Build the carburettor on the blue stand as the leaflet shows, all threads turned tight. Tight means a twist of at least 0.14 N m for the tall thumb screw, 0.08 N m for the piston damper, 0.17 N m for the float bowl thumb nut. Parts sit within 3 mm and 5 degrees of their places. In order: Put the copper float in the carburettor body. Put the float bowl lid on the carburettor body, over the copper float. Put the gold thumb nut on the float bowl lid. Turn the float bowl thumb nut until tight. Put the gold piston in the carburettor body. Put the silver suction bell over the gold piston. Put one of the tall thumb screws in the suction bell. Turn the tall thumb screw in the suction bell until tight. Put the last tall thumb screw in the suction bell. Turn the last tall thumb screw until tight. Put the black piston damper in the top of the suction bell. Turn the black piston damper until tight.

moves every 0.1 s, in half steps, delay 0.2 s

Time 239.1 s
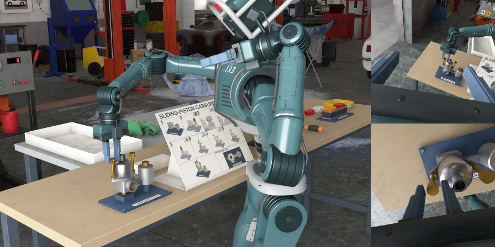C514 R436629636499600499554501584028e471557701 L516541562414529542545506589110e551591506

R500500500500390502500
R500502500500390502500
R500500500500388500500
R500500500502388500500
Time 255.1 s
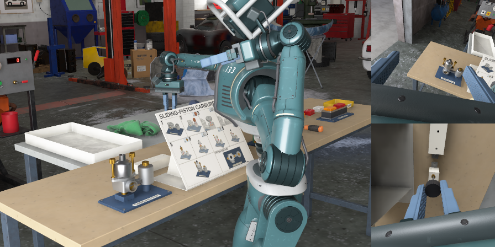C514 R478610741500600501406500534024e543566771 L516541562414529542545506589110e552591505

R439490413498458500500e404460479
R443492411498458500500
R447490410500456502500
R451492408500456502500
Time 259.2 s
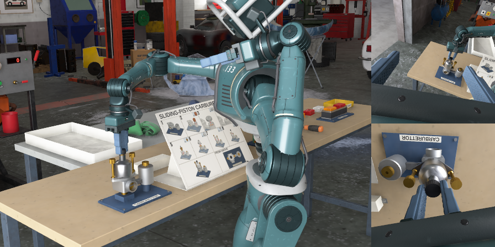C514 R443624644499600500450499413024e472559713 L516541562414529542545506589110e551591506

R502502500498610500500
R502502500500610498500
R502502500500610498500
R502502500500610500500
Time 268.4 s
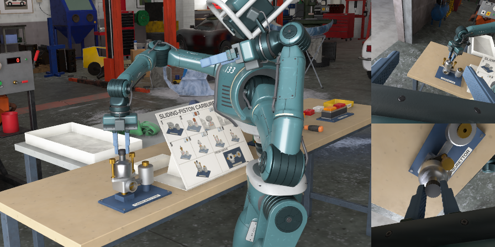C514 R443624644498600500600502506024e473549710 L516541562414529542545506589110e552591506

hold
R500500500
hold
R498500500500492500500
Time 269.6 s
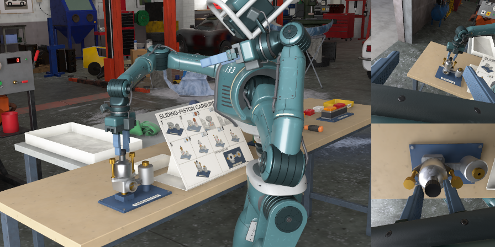C514 R443624644499600499532501595034e473554712 L516541562414529542545506589110e552591506

R500500500500390502500
R500500500500390500500
R500500500500390500500
R500500500500390500500
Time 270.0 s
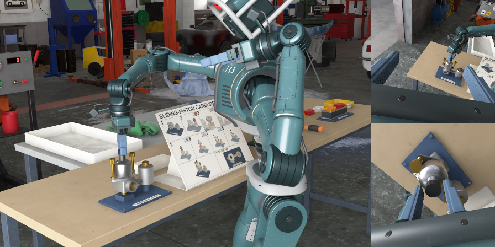C514 R443624644499600499451500587034e473555712 L516541562414529542545506589110e552591506

R500500500500390500500e500504502
R500500500500390500500
R500500500500390500500
R500500500500388500500
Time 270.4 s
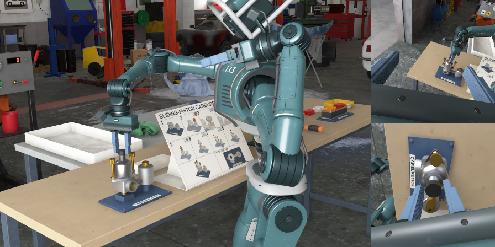C514 R443624644499600499403499523034e473557712 L516541562414529542545506589110e551591506

R500500500500390502500
R500500500500390502500
R500500500500390500500e500500500
R500502500500390500500
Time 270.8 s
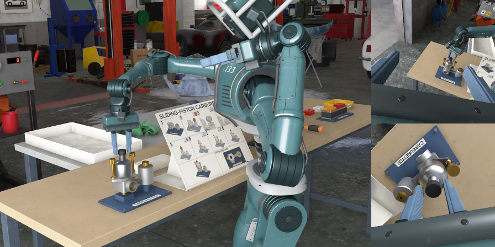C514 R443624644498600499418498443034e472559713 L516541562414529542545506589110e551591506

R500500500500390500500
R500500500500390500500
R500500500500390500500
R500500500500390502500
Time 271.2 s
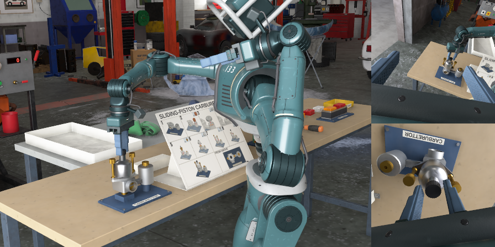C514 R443624644499600499487499401034e472560713 L516541562414529542545506589110e551591506

R500500500500390502500
R500500500502396500500e500498498
R500500500502436500500
R500500500500478500500
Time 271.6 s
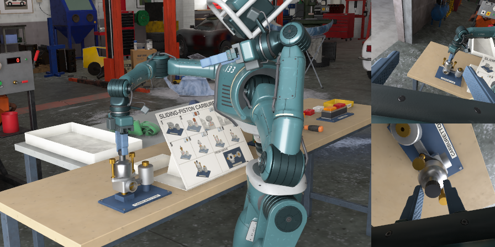C514 R443624644499600499563500423034e472561713 L516541562414529542545506589110e551591506

R500500500
R500500500500500500485
hold
hold
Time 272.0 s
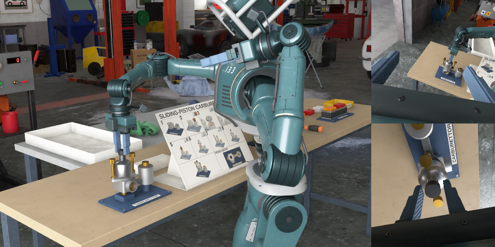C514 R443624644499600499571500429030e472560713 L516541562414529542545506589110e552591506

hold
R500500498500508500500
R500500498500546500494
R500500498500588500500
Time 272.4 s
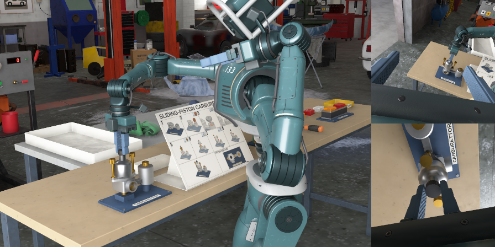C514 R443624644499600500569501428024e472560713 L516541562414529542545506589110e552591506

R500500498500608500500
R500500500498612500500
R500500500498610500500e500488498
R500500500500610500500
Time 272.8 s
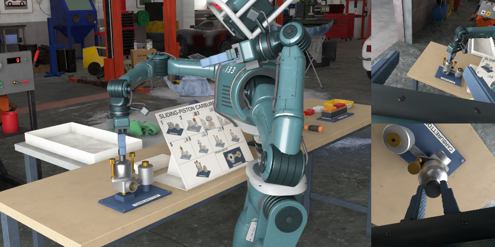C514 R443624644499600500502500400024e472560713 L516541562414529542545506589110e552591506

R500500500500610500500
R500500500498610500500
R500500500498612500500
R500500500498610500500
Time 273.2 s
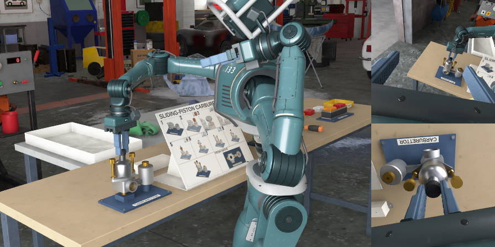C514 R443624644498600500428499431024e472558713 L516541562414529542545506589110e552591506

R500500500498610500500
R500500500500610500500
R502500500500610500500e500488496
R502500500498610500500
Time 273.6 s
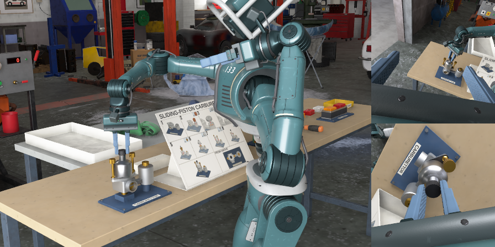C514 R443624644499600500400499507024e472558712 L516541562414529542545506589110e551591506

R502500500500610498500
R502500500500612498500
R502500500500610500500
R502500500500610500500
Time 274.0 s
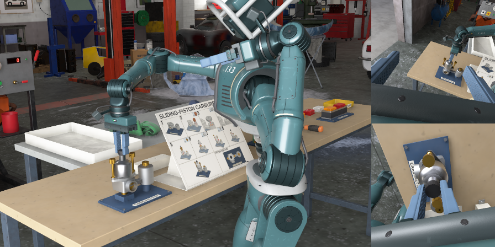C514 R443624644499600500439499579024e473556712 L516541562414529542545506589110e551591506

R502500500498610498500e502486500
R502500500498610498500
R502500500500610500500
R502500500500610500500
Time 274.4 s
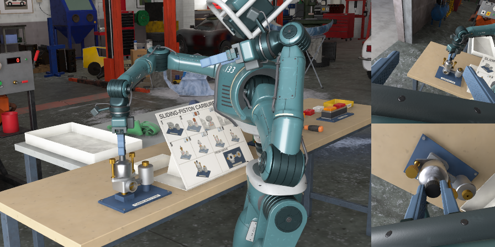C514 R443624644499600500517501598024e473553711 L516541562414529542545506589110e551591506

R502500498498612498500
R502500498498610498500
R502500498500610500500
R502500498500602500500
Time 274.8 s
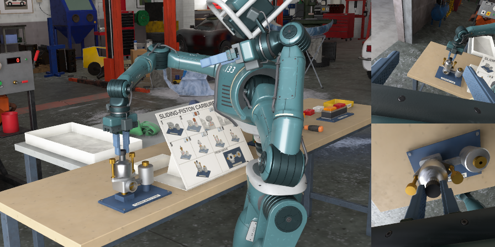C514 R443625644499600500585501553024e473552711 L516541562414529542545506589110e551591506

R502500498498564500500
hold
hold
hold
